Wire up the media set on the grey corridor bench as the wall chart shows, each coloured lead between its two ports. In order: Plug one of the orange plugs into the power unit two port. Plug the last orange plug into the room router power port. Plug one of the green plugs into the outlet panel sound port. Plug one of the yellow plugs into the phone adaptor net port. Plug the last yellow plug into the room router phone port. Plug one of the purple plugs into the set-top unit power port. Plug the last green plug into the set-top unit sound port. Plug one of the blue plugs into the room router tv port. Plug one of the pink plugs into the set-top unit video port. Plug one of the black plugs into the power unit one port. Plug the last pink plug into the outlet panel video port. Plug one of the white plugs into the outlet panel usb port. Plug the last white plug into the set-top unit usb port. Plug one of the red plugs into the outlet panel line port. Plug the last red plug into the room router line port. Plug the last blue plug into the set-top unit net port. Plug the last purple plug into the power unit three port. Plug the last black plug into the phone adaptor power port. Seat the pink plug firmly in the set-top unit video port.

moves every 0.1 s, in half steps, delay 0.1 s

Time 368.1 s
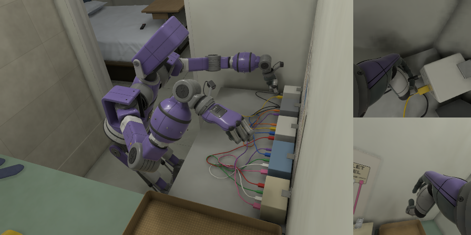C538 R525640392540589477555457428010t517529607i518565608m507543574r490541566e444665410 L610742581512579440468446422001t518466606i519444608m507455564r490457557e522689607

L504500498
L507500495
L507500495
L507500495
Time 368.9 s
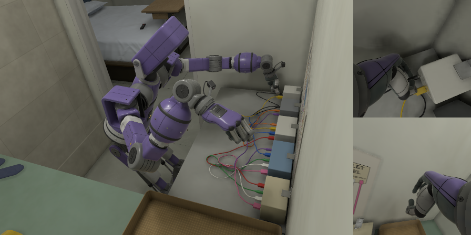C538 R525640392540589477555457428010t517529607i518565608m507543574r490541566e444665410 L612742580512579440468446422001t518465606i518443608m507455565r490458558e523689604

Lt502495498i501505498m500500499
Lt502494497r500499499
Li501506497m500500498
Lt501493497i501507497
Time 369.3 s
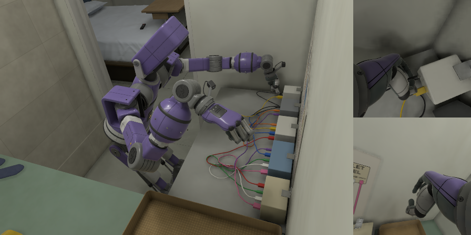C538 R525640392540589477555457428010t517529607i518565608m507543574r490541566e444665410 L612742580512579440468446422001t518465606i519443608m507455564r490458557e524689604

Lt502491495i502509495
L503500497t502485492i503514492
L502500495t503483490i504515490
L506500493t503482490i503516490
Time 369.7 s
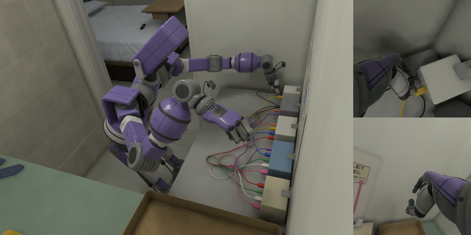C538 R525640392540589477555457428010t517529607i518565608m507543574r490541566e444665410 L612742580512579440468446422000t518465606i519444608m507455563r490457557e524689604

L508500492r500500499
L511498489
L511498489
L512498488
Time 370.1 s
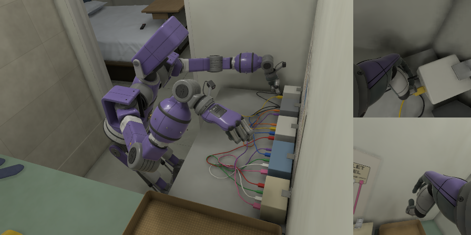C538 R525640392540589477555457428010t517529607i518565608m507543574r490541566e444665410 L613742580512580441469446422000t517464606i519443608m507455563r490457556e525689602

L514496487
L516496487
L515498485
hold
